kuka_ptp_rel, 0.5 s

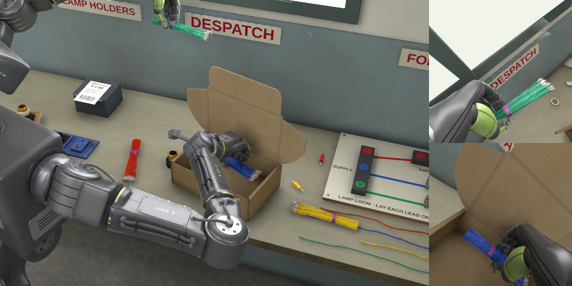R joints 55 71 -63 122 32 -59 63, 511 -298 85, 28 -1 -96, 96 -2 28, 21, tips 15 27 124, 20 63 125, 4 63 125, -13 63 122, -28 61 110. L joints 121 5 -101 48 101 -71 47, 634 -13 369, -1 -21 -98, -100 2 0, 19, tips 16 -29 124, 21 -64 125, 4 -62 125, -13 -60 121, -28 -60 109. Torso joints 353. Base. Camera -464 -907 1114, 63 43 -64, 56 -83 0

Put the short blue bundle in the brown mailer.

R: PTP_REL {A1 -6.32, A2 -2.31, A3 -1.74, A4 -3.80, A5 -8.76, A6 4.70, A7 4.18}
R: GRIP(6.1)
R: SET_thumb({thumb_x -0.9, thumb_y -10.3, thumb_z 3.6})
R: SET_index({index_x 0.2, index_y 5.7, index_z 1.9})
R: SET_middle({middle_x 0.2, middle_y 2.8, middle_z 1.5})
R: SET_ring({ring_x -0.4, ring_y 2.3, ring_z 1.1})
L: PTP_REL {A1 0.02, A2 0.05, A3 0.00, A4 0.09, A5 -0.01, A6 0.01, A7 0.04}
L: GRIP(4.2)
L: SET_ring({ring_x 0.9, ring_y 1.4, ring_z -0.5})
